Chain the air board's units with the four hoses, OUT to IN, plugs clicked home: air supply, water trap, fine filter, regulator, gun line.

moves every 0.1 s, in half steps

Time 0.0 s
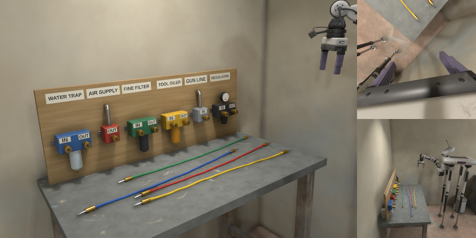C514 R650529542495600507502493600110e724504492

hold
B501501501
B502505502
B504511505
B506517507
B508523510
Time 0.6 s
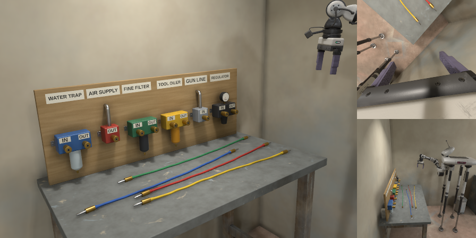C514 R645529542494600507501493600110e718504492

B510528512
B511532514
B513536516
B514539517
B515542518
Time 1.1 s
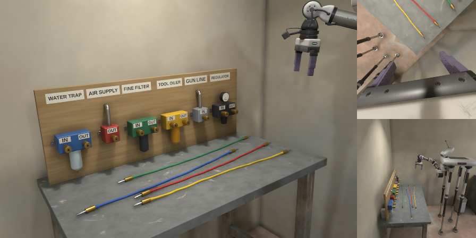C514 R620529538494600506496493600110e696504492

B515544519
B516546520
B516546521
B516546521
B516545520
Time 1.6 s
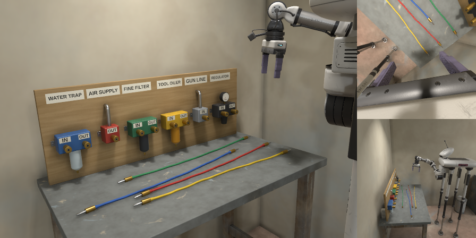C514 R585529532494600506489493599110e664504491

B515544519
B514542518
B513539517
B513535515
B511531514
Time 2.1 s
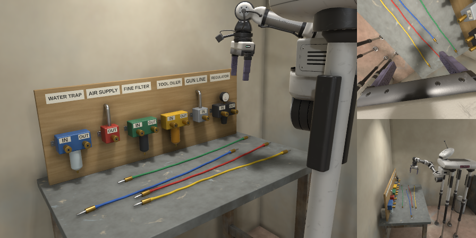C514 R557529524493600506483493598110e636504488

B509526512
B507521509
B506515506
B504510504
hold
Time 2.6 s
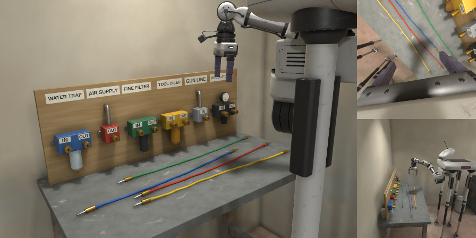C514 R540529519493600505480493598110e622504486

hold
hold
hold
hold
hold
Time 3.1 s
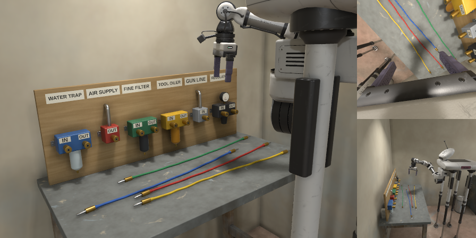C514 R540529519493600505480493598110e622504486

hold
E498501
E482507
E457516
E436525
E433526
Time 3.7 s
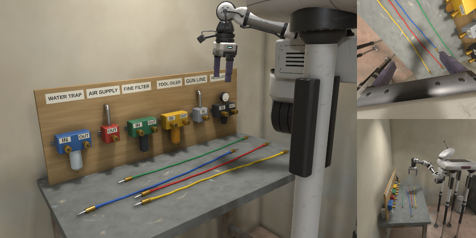C514 R540529519493600505480493598110e622504486

E452519
hold
hold
hold
hold
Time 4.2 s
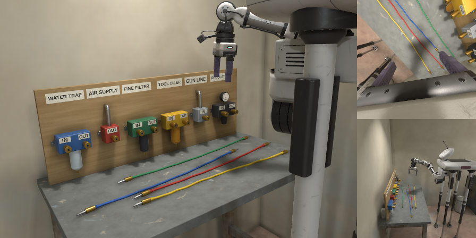C514 R540529519493600505480493598110e622504486

hold
hold
R469512488499500502495
R439526476498498506489
R412536465497498508500
R406538460496498509483
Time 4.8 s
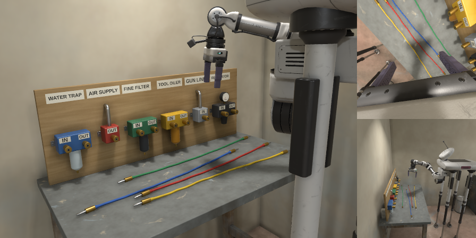C514 R527534514489599504479494598103e618504490

R401540459496498509500
R400540458496498509491
R400540458496498509500e434532548
R400540458496498509494e428540549
R401542459496496509500
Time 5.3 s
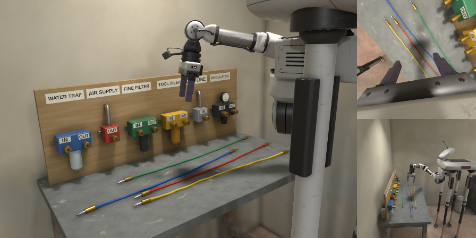C514 R502545504482598500478496597081e602509500

R401540459497498510494
R401540459497498510500
R401540459496498509493
R400540461496498509500
R400540461496498509494
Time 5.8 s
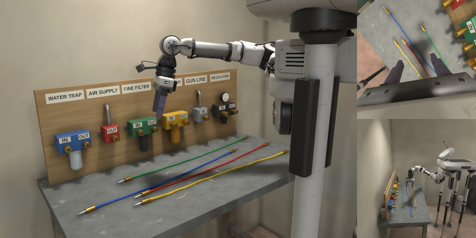C514 R477555494474597496476497597062e582512507

R401540459497498510500
R401540459497498510494
R401540459497498510500
R401540459496498509494
R403540460496498509500
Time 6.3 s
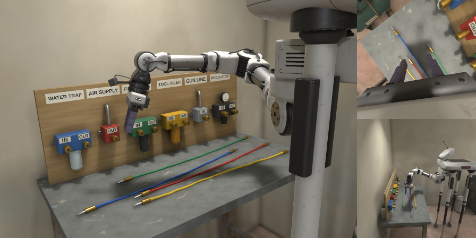C514 R452565483467594493474499597050e561517508

R402540462496498509494
R402540462497498510500
R405538462497498510496
R418532466496498509500
R436526476497500508500
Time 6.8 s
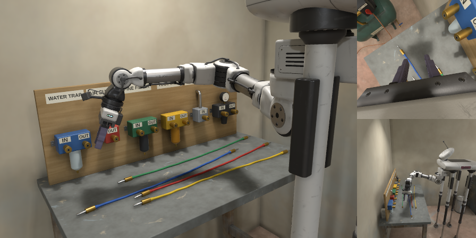C514 R429574474461591489473500596040e540524505

R462514488
hold
hold
hold
hold
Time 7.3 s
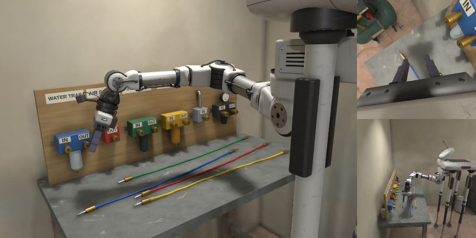C514 R426575473459591489473500596040e536526504

R506524485501486498500
R514550470501474498496
R517572458500464497500
R520578458500462497494
R522580452501460496500
